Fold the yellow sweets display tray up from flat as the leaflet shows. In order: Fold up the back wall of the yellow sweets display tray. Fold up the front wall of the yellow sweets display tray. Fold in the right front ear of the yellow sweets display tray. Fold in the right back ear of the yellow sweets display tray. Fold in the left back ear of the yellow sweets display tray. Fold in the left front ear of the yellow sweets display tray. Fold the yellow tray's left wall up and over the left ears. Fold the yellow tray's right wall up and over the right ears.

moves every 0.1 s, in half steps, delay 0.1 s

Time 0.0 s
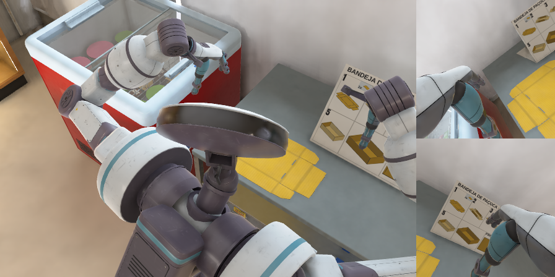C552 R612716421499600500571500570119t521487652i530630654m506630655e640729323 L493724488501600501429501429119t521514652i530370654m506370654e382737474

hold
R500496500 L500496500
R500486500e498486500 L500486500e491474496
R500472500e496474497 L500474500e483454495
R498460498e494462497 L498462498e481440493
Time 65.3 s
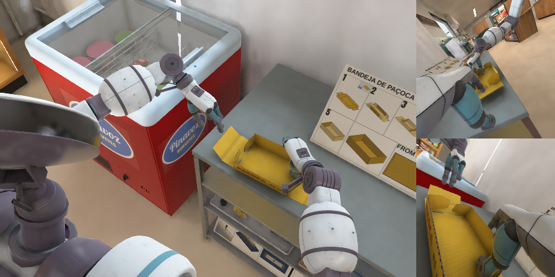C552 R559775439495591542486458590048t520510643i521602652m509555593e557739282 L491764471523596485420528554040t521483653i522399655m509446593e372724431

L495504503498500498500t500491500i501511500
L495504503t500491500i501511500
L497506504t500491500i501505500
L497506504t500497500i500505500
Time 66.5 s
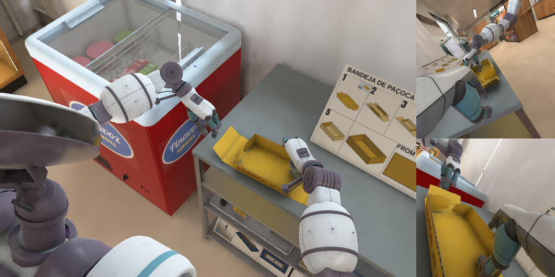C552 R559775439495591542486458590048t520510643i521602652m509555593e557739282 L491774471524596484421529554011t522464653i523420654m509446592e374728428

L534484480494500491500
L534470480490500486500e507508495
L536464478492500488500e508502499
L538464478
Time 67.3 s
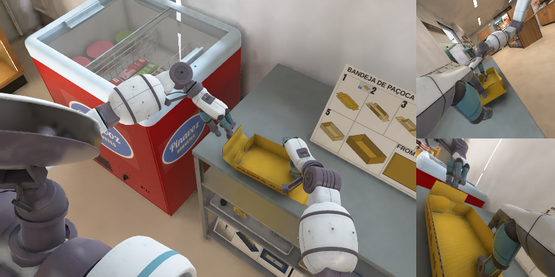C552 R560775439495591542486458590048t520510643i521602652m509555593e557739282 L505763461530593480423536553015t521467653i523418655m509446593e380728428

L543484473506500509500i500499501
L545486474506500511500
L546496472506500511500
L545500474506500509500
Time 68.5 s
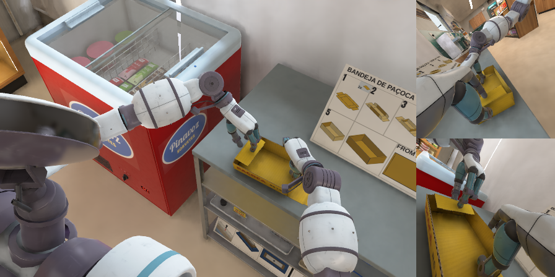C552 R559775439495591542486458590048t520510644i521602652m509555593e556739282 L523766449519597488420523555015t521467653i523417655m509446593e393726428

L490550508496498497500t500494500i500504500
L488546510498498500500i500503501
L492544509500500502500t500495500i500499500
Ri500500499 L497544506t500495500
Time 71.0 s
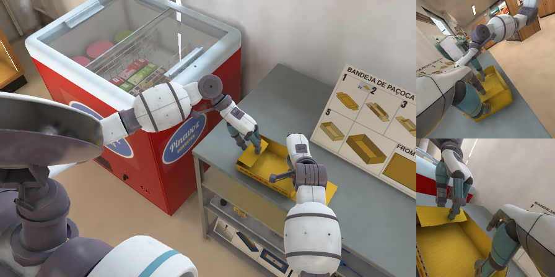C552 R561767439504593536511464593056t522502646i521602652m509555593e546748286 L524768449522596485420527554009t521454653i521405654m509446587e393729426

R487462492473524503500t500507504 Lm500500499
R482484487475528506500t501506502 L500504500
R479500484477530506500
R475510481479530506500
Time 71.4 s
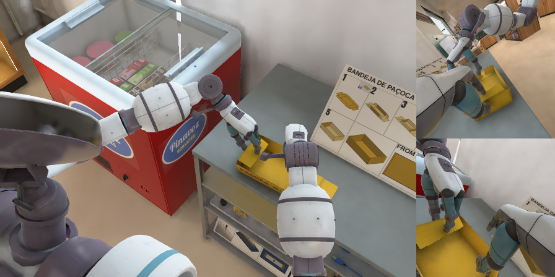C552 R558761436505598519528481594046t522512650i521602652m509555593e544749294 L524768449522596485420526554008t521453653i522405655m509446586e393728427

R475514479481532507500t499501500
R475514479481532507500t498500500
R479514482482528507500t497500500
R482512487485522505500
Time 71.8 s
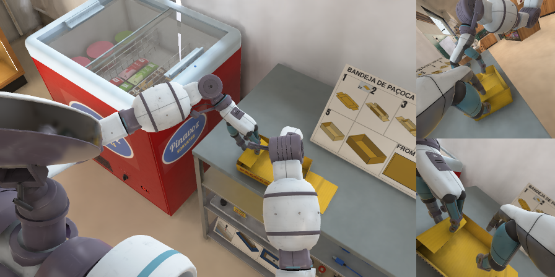C552 R553763431502600506548494587044t521514651i521602652m509555593e538752300 L524768449522596485420526554008t521453653i522405655m509446586e393728427

R490508490489516504500
R494504497 Lt501497499
hold
hold
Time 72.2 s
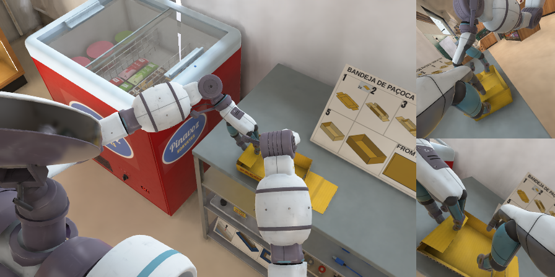C552 R551764430500600500556500583044t519514651i521602652m509555593e537753302 L524768449522596485420526554008t522453652i522405655m509446586e393728427

hold
hold
hold
R498502498
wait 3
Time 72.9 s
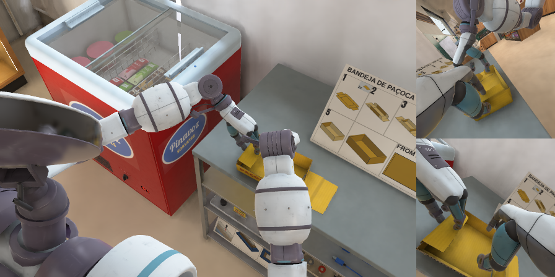C552 R551764429500600500556500583044t519514651i521602652m509555593e537753302 L524768449522596485420526554008t522453652i522405655m509446586e393728427

hold
Rt500494501i500509499m500501505
Rt499476500i502529494m498516527
Rt499457492i506545486m497557546
Rt501452482i508545482m497588536
Rt502466482i506528487m499583514
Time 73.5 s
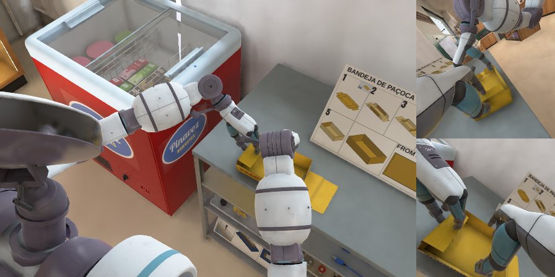C552 R551764429500600500556500583119t519475645i526645640m505603640e537753302 L524768449522596485420526554008t522453652i522405655m509446586e393729427

Rt503481485i504515490m501550495
R500500498i501506495m501524492
Rm500512494
Ri500501499
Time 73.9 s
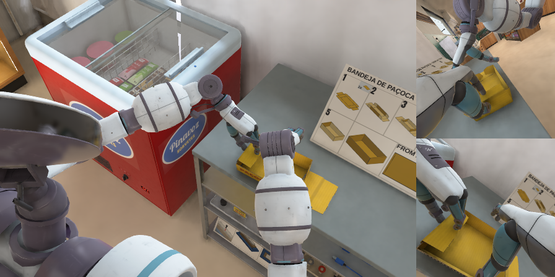C552 R551764429500600500556500583119t521456630i530660630m506657633e537753302 L524768449522596485420526554008t522453652i522405655m509446586e393729427

R500504500t500502501i500498502m500501500
R502514498i500499501m500499501
R505528495t500504503i500497502m500497502
R508544491500502500500t500501501i500499500m500499500e500506478
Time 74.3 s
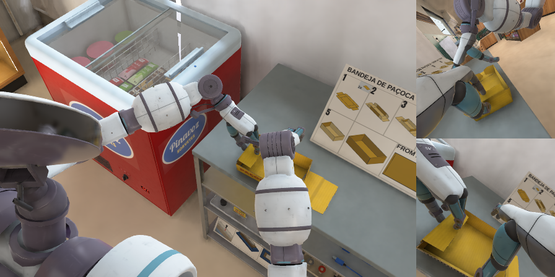C552 R551766429500600500556500583119t521458631i530658632m506659633e536753300 L524768449522596485420526554008t522453652i522405655m509446586e393729427

R510554490i500499501m500500501
R510552492t500499499
R507538493t500501501m500500501
R503516496t500504504i500497503m500495504
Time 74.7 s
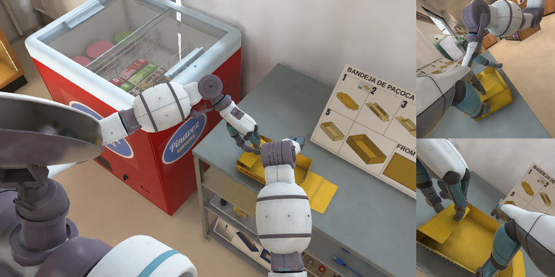C552 R553775427500600500557500582119t522457631i530657633m506658634e536755296 L524768449522596485420526554008t522453652i522405655m509446586e393729427

R500504498t500507508i500494506m500494505
R500498500t499510509i500496504 Li500506499
R502494500t499508507i500495505m500495505 Lt501498500
R502492500t499502501i500495504m500495504
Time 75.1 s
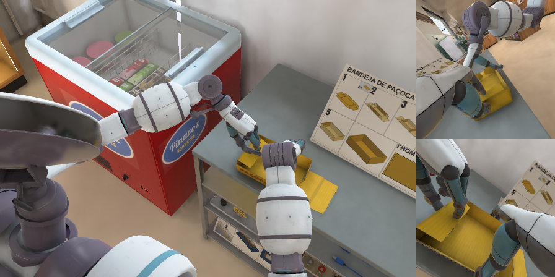C552 R553774426499600499557501582119t522462637i530653637m506653638e536754296 L524768449522596485420526554007t522453652i521405655m509446586e393729427

R500492500t500499497i500494505m500494505
R500492500t500498497i501500500m500493506 Lt500497499
R500492500i500502498m500496504
Rm500495504
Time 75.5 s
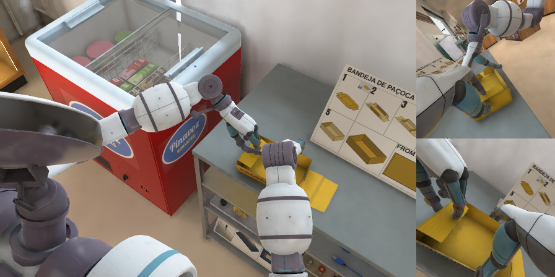C552 R553773426500600500557500582119t522462636i530649641m506646645e536754296 L524768449522597485420526554007t522454653i521406654m509446586e393729427

Rt500504503i500495503m500498500 Lm500500499
Rt500514508i500487507m500494500
Rt500524513i500480509m500491501
Rt501525511i499482506m500490501
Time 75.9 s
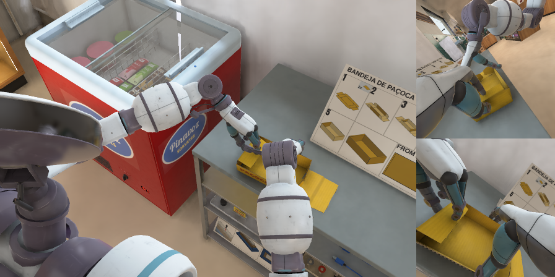C552 R553772426500600500557500582119t522469641i530642644m506641646e536754296 L524768449522597485420526554007t522454653i521406654m509446585e393729427

Rt501518508i499489504m500493502
Rt500512504i500491503 Lt500497500
Rt499512503i500487504m500494503 Li500502500
Rt499514503i501484506m500491504 L504504499m500500499
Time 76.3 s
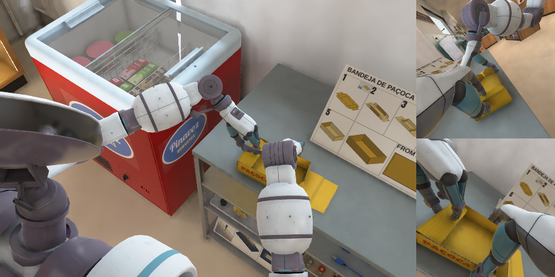C552 R553772427500600501557499582119t522486650i529633648m506634648e536754296 L523768449522597485420526554005t522452653i522409654m509446585e393729427

Rt499516502i501483506m500490504 L511508494502500502500t500497499i500503500m500499498
R500502500498500502500t499514503i501486506m500490505 L514516492t500498499i500501500
Rt499507501i501490505m500492504 L509524494502500502500i500499500m500500499
Rt500500499i501494503m500494503 L502526498t500492498i500502500m500501501
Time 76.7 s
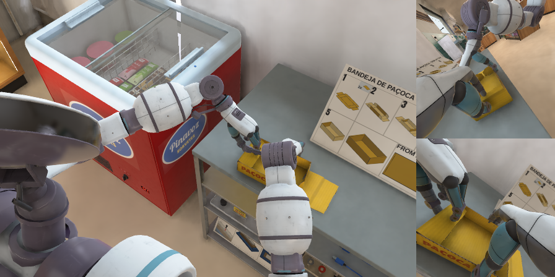C552 R554772426501600501557499582119t520486650i529633650m505633651e536754296 L525770448520597486420525554006t522454653i522410654m509445583e395729426

Rt500496498i501497502m500496502 L496516501498500498500t500491498i500504500
Rt501494497i501498501m500498501 L495506503t501491497i501506499e494500501
Rt501494498i501500500m501500500 Lt501491498i501507499e495498503
Rt501498500i501499501m500500501 L502500500i501508498
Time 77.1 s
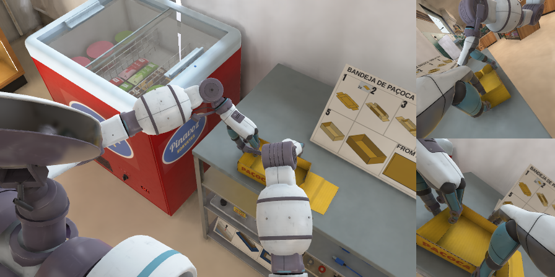C552 R553772427500600501557499582119t521480647i530633651m505631653e536754296 L524772449521597486420525554000t522448651i522412654m509446584e394729426

L500502498t500493498i501507499
Rt501500501i500505498m500506497 Lt500493498i501508499
Rt501498499i500507496m500508495 L500500500t500492498i501508499m500499499
Ri500507496 Lt500491497i501509498
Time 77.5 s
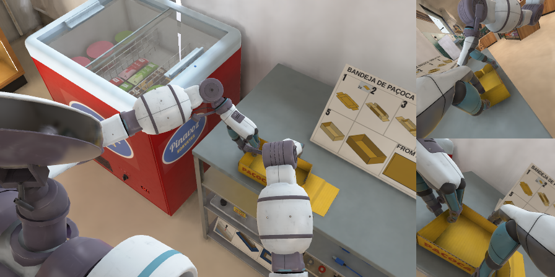C552 R553772427500600500557500582119t521478647i530635651m505634652e536754297 L524772449521597486420525554000t522445651i523415654m509446584e394729426

Rt500499499i500503498m500503498 Lt500490497i501511498
Lt501489496i502512497m500500499
Lt501489496i502513497
Lt501487495i502515496m500500498
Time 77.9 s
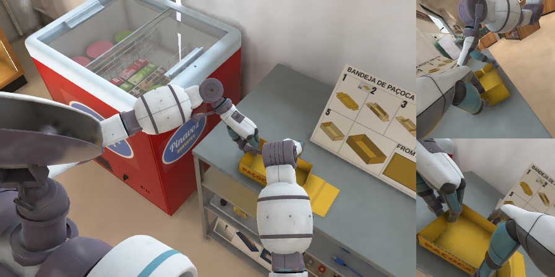C552 R553772427500600500557500582119t522477646i530639648m505639649e536754297 L524772449521597486420525554000t522443651i523416654m509445583e394729426

Lt501487495i502516496
Lt501486495
L498500500t502486494i503517495m500500499
L498498498t502485494i503518495m500499498
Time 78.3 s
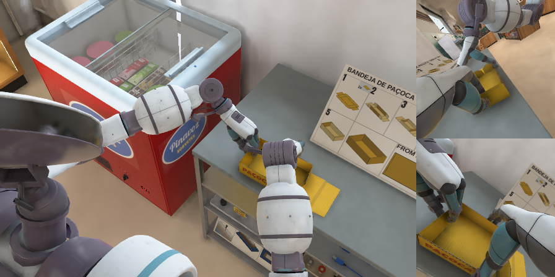C552 R553772427500600500557500582119t522477646i530639648m505639649e536754297 L524772449521597486420525554000t522442651i523416654m509445581e394729426

Lt502484494i503520495
hold
hold
hold
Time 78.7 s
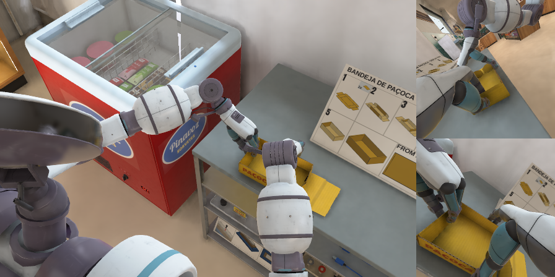C552 R553772427500600500557500582119t522477646i530639648m505639649e536754297 L524772448521597486420525554000t523442652i523417654m509444579e393729426

L498508500
L498518500t501487494i502516495m500500499
L500524500t501489496i502514496
L500528500t501492497i502513496
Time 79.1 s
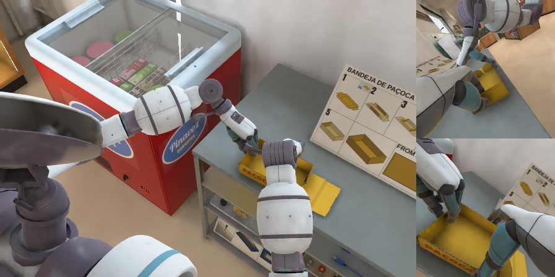C552 R553772427500600500557500582119t522477646i530639648m505639649e536754297 L523773449521597486420526554000t523439651i523417654m509444579e393730426

R500502500 L500532498t500495498i501511497
L502538498t500497499
L502538498
L500536498500500502500t500493497i501508498
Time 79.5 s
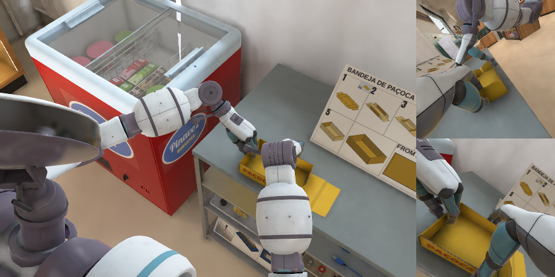C552 R553772426500600500557500582119t522477646i530639648m505639649e536754297 L523776449522596486420527554000t522439651i523418653m509444578e394731425

L500540498
L500540498
L502540498
hold
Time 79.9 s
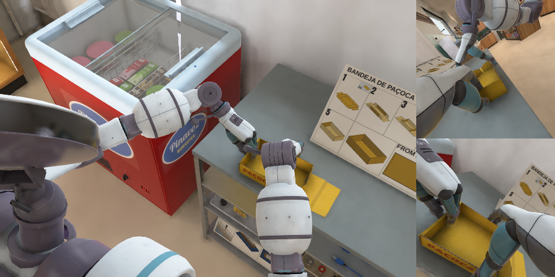C552 R553772426500600500557500582119t522477646i530639648m505639649e536754296 L523776449524596486421528554000t522438650i523417653m509443579e394731424

hold
L502536498t501496499i501506499
L502524498t500499500i500502500m500501500
L502508498t500501500i500499500m500500501
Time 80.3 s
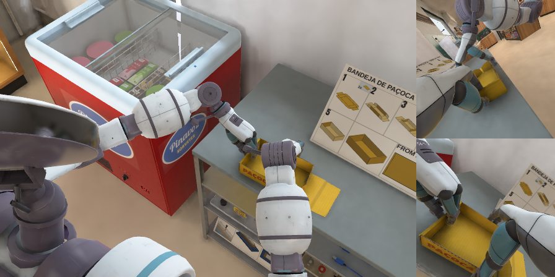C552 R553772426500600500557500582119t522477646i530639648m505639649e536754296 L523776449523596486421527554000t522439650i523417654m509443579e394731424

L505496497m500499500
L505484495499502504500i500499500m500499500
L505474495t500501500
L505466495500502500500t500503500i499497500
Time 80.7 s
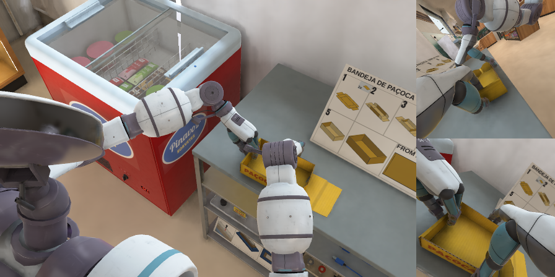C552 R553772426500600500557500582119t522477646i530639648m505639649e537754297 L524773448521597485421526555000t522441650i523415654m509443579e394730425

L503452496t500513501i499492500m500502504e498480514
L502438498t500525501i499486500m500503508e494474519
L500452502t500527502i499487501m500502509
L498484498t500522502i500493501m500501508
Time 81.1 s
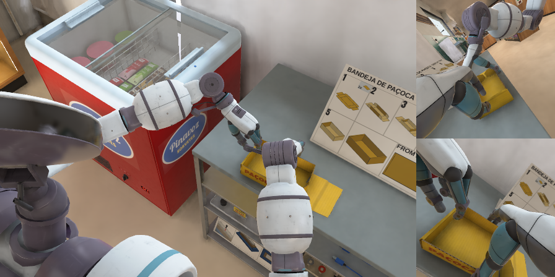C552 R553772427500600500557500582119t522477646i530639648m505639649e536754297 L525763447522597485421526555017t522462652i522403654m509446587e393726428

Lm500500506
Li500502500
hold
Li500503500
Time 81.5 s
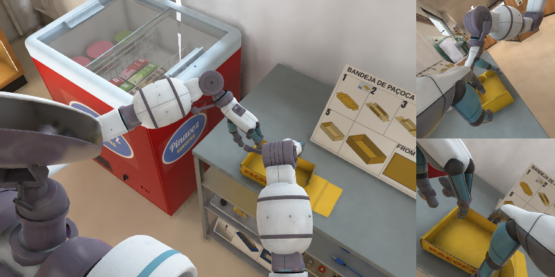C552 R553772426500600500557500582119t522477646i530639648m505639649e536754297 L524763447522597485421526555029t522474653i522403655m509446592e393726428

Li500503500
Li500503500
Li500503500
Li500503500
Li500503500
Rt499496498i500503498m500504498 Li500503500
Rt502492496i500507495m500507495 Li500503500
Rt501490495i500510493m500510493 Li500503500
